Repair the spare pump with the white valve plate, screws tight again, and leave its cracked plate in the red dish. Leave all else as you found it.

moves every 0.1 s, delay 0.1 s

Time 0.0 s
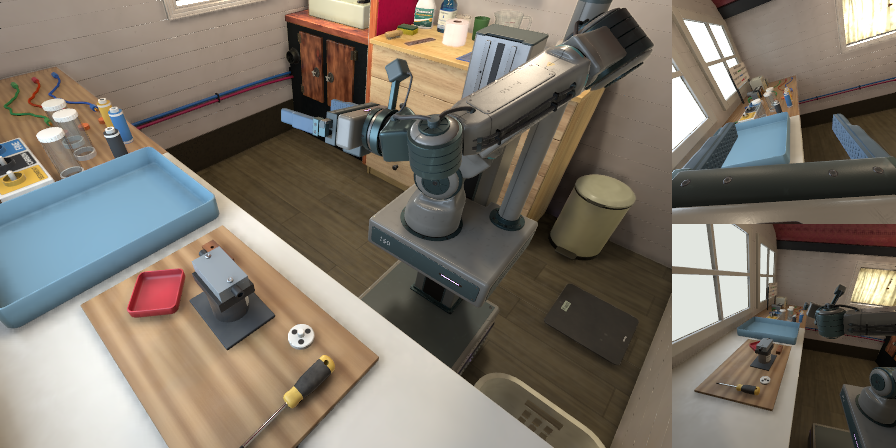C542 R487571402424507564564521574110e606550409

hold
R500498500
R500493500e500494500
R500487500e500486500
R500481500e500479500
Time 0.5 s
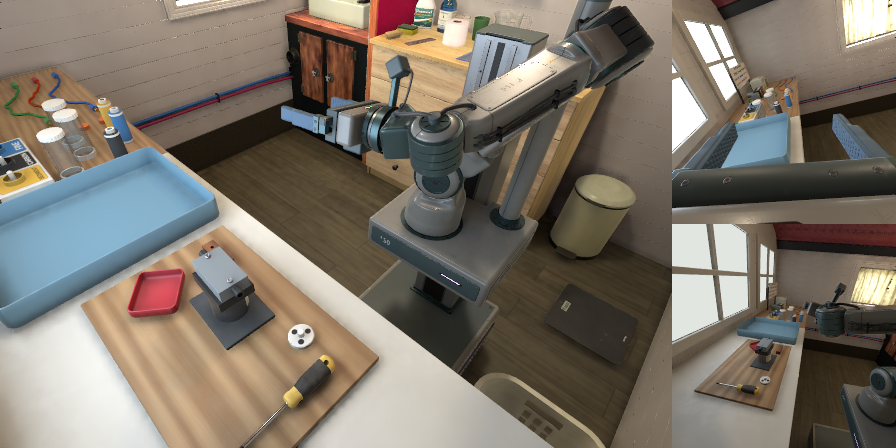C542 R487568402424507564564521574110e606547409

R500476501e500477501
R500472500e500477502
R500474500e500478501
R500477500e500478500
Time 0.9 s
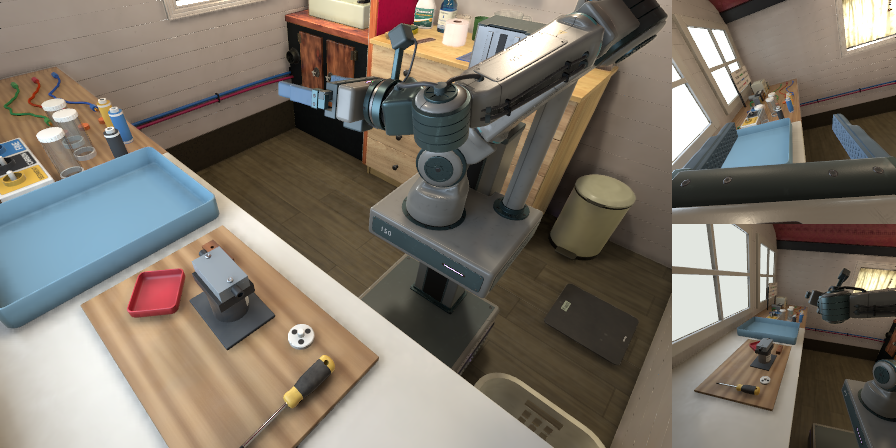C542 R487558402424507564564521574110e606538410

R500478500e500478500
R500479500e500478499
R499478500e500478500
R500479500e500478499
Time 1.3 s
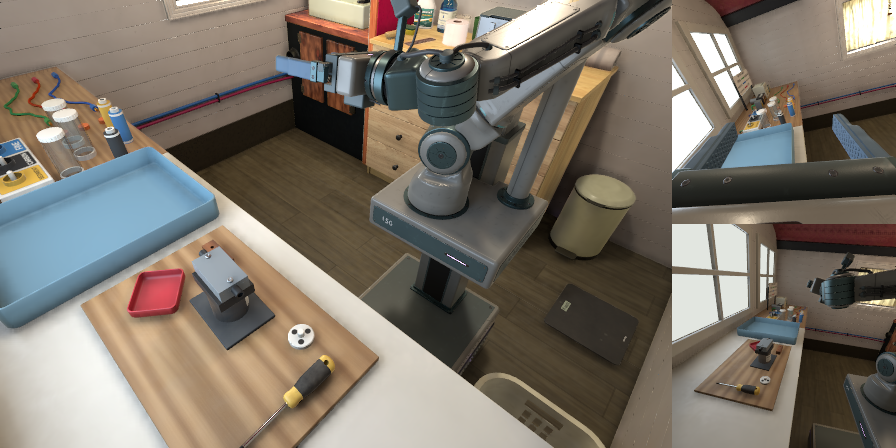C542 R487549402424507564564521574110e606529409

R500478501e500478500
R500477501e500478500
R500477500e500478500
R500478500e500478500
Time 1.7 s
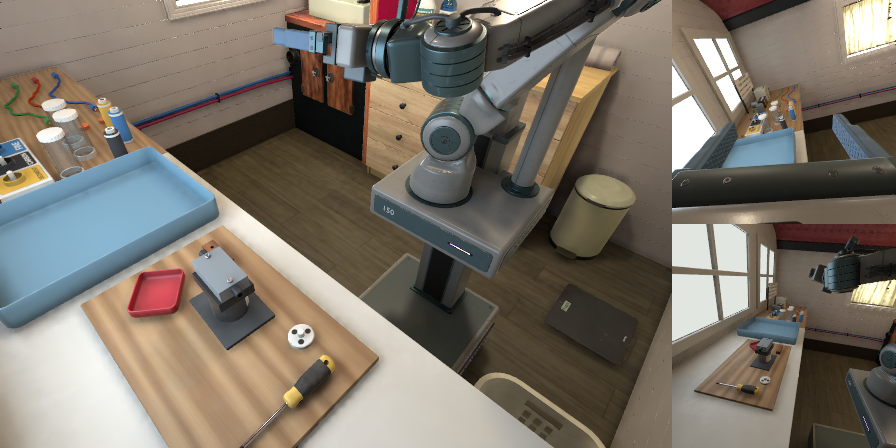C542 R487540402424507564564521574110e606520409

R500479500e500478500
R500481500e500479499
R499486500e500480497
hold
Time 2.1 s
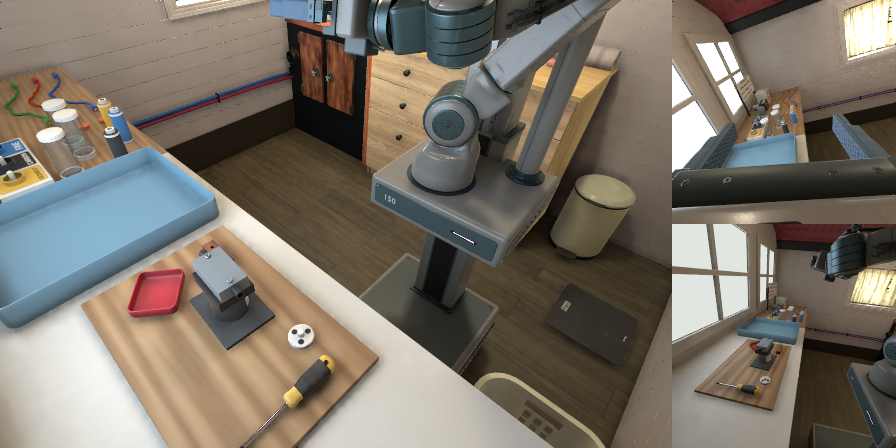C542 R487532402424507564564521574110e606512409

hold
R500500500
hold
hold
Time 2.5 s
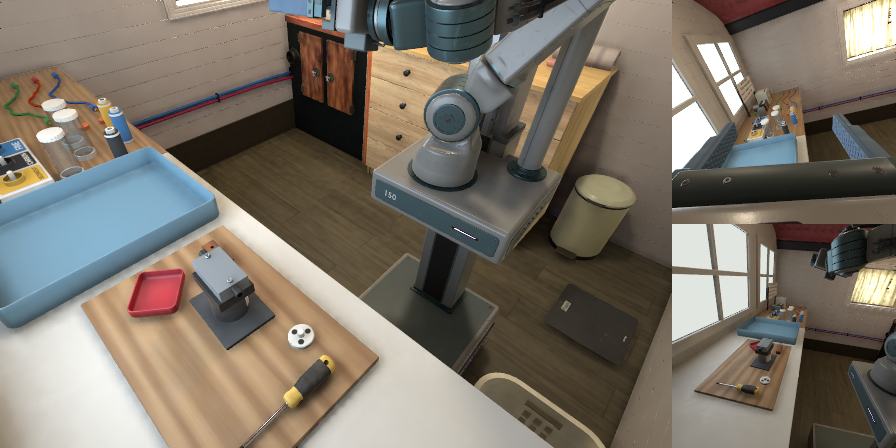C542 R487532402424507564564521574110e606511409

hold
Re493492509
Re484484519
R500500501e477480526
Re474481526
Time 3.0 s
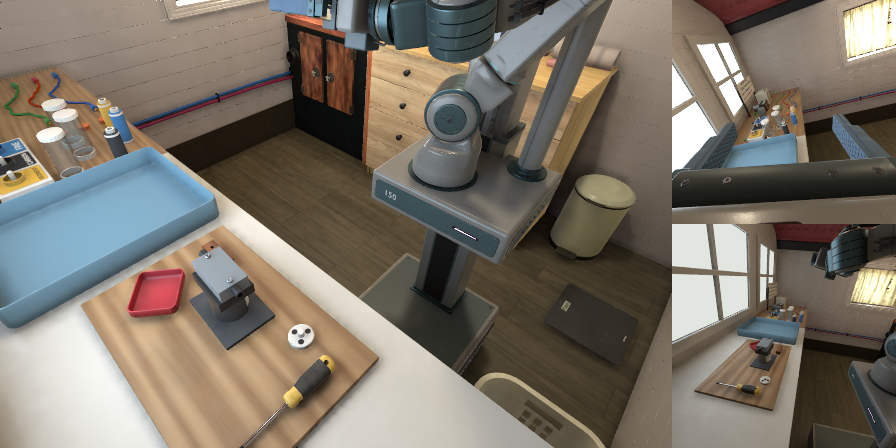C542 R487532402424507564564521574110e601506415

Re473482525
Re472484524
R499499501e471486523
Re471488521
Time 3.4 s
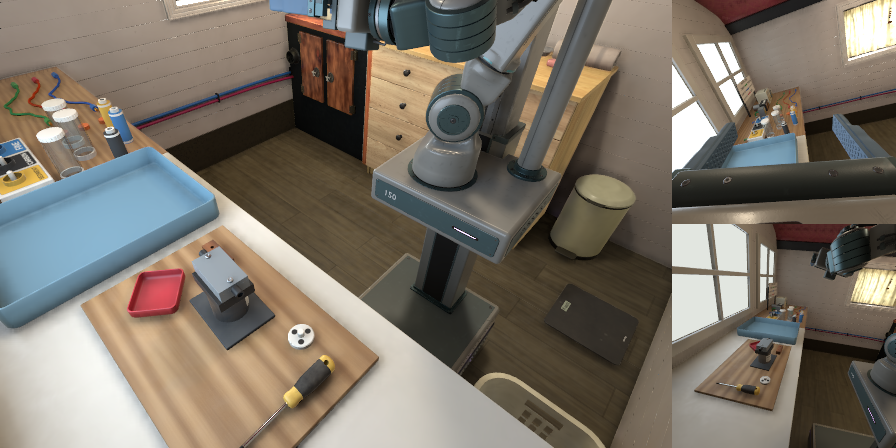C542 R487532402424507564564520574110e589499425

Re472489519
Re474492516
Re477494514
Re480495512
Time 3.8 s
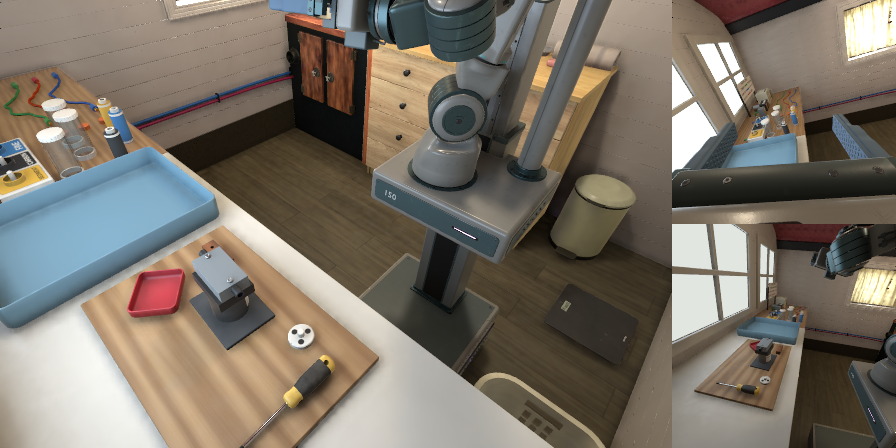C542 R487532402424507564564520574110e579496432

Re482496510
R500501500499499499500e489498508
R500502497498497498500
R500504494497494496500
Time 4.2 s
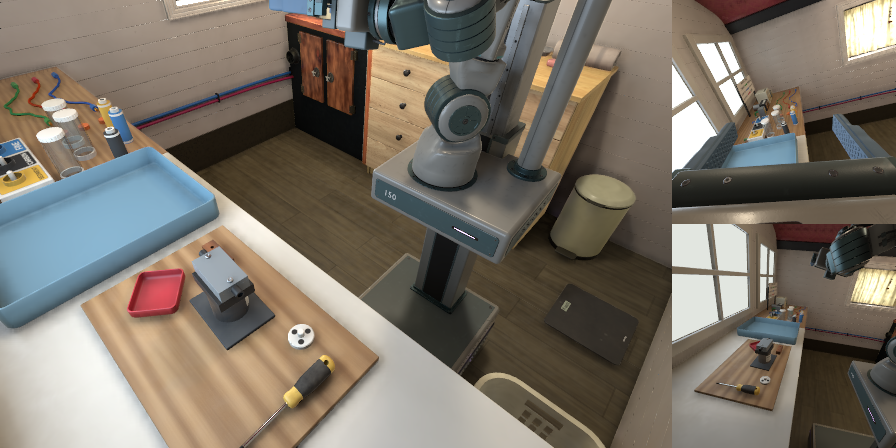C542 R487532402423509563564520574110e575495435

R500508490495490493500
R500510488494486491500
R500511486493484490500
R500511483493483490500
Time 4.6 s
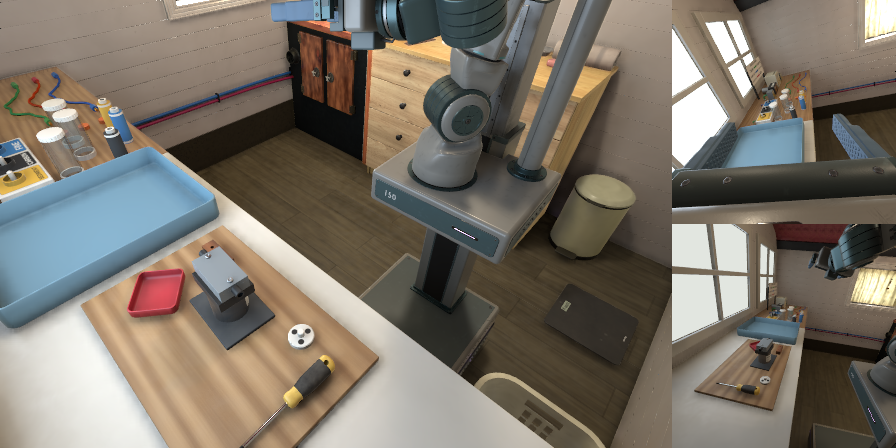C542 R487535397416520550554520582110e584496438

R500512481493483490500
R500512481493483491500
R501511480492483491500
R501511479492483491500
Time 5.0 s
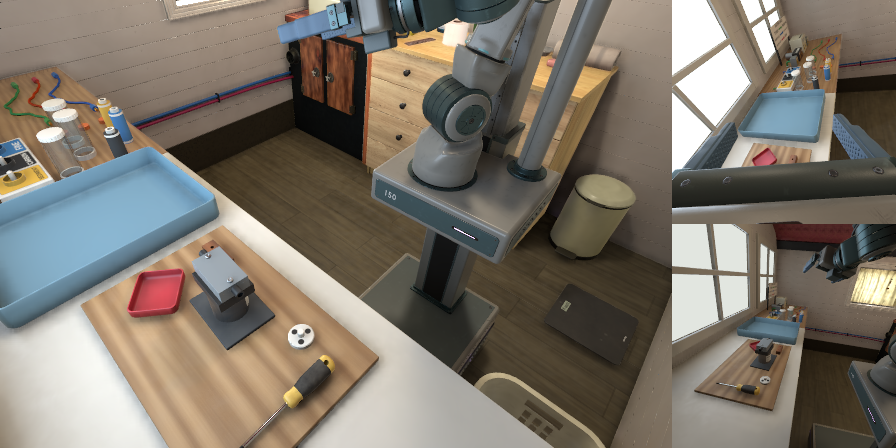C542 R487540390411536527536522590110e590498444

R502511477493483491500
R503512476493483492500
R503512475493483492500
R503512475492482492500
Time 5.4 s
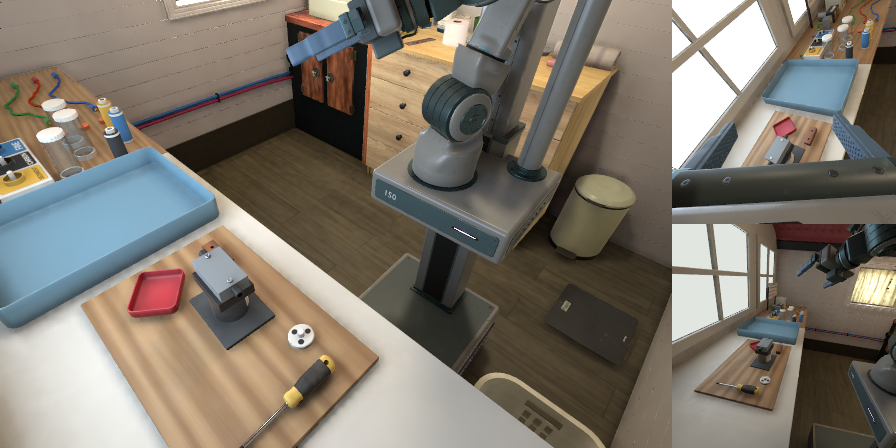C542 R488545380412548501517529594110e591498450

R504512473492482493500
R505512472492482493500
R505513471492483493500
R505515470492483493500
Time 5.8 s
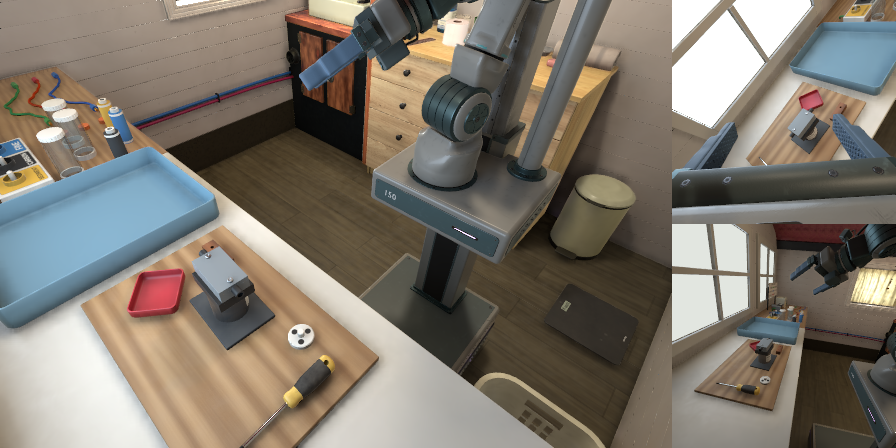C542 R490550369421555474497538592110e587498453

R506517468491483493500
R507519466491482493500
R507522464491482493500
R507527462492483494500
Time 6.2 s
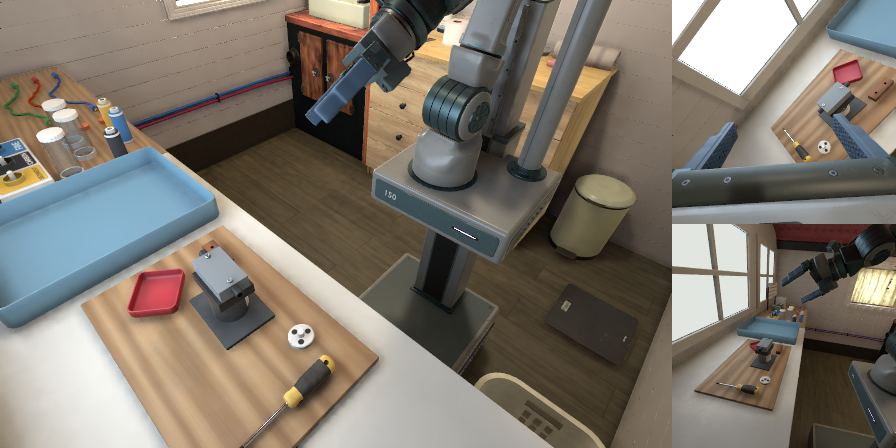C542 R492557356436558450480550584110e578496453

R508535460492484494500
R508537463494486496500
R506532473496490498500
R504526482498494499500e486499475
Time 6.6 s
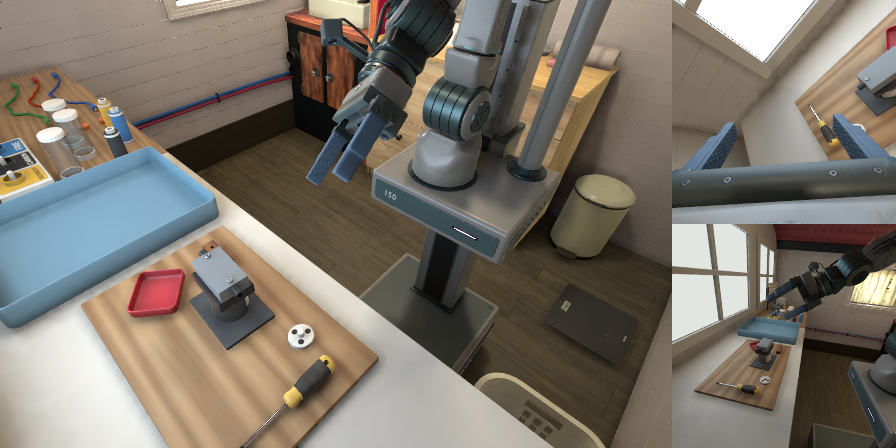C542 R495570341452556433467560573110e570494441

R504523485499495499500e480499482
R503525485499495500500e473500485
R503529485500496502500
R504533485501496503500
